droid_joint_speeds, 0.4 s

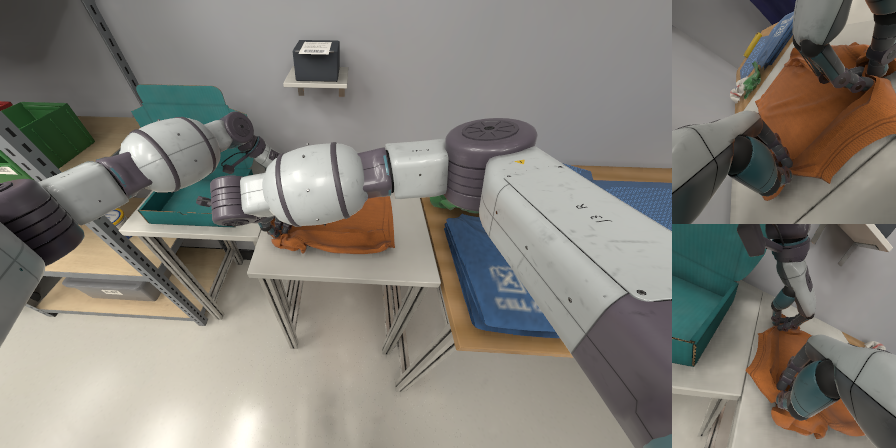R joints 109 7 -103 96 47 -95 118, 686 169 32, 0 0 -100, 91 -41 0, 0, tips 22 51 152, 30 71 154, 6 67 153. L joints 99 37 -79 69 106 -57 -83, 885 165 32, 31 0 -95, 12 99 4, 0, tips 22 -52 152, 31 -69 155, 6 -64 152. Torso joints 432. Base. Head 0 48. Camera 217 0 584, 67 0 -74, 0 -100 0

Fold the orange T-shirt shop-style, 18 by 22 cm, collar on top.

[0.00, 0.00, 0.00, 0.00, 0.00, 0.00, 0.00, 0.92, -0.001, -0.032, 0.007, 0.000, 0.017, 0.004, 0.000, 0.011, 0.002, 0.00, 0.00, 0.00, 0.00, 0.00, 0.00, 0.00, 0.94, -0.003, 0.028, 0.006, 0.000, -0.018, 0.006, -0.003, -0.010, 0.005, 0.000, 0.000, 0.000, 0.000, 0.00, 0.00]
